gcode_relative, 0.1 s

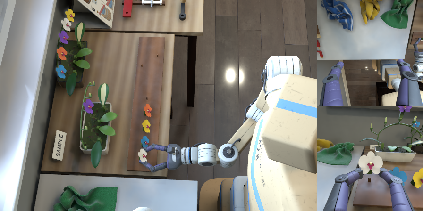R 474 -130 62, 98 -2 -21, -2 -100 0, 9, tips 0 -13 145, 0 12 146. L 453 281 388, 0 0 -100, 0 -100 0, 126, tips 0 75 146, 0 -74 147. Base. Camera 322 420 1664, 6 -43 -90, -100 -3 -5

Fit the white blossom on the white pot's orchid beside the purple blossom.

T1 G91 G1 X1.4 Y-3.7 Z14.6 A0.0 B0.0 C0.0 S0.0
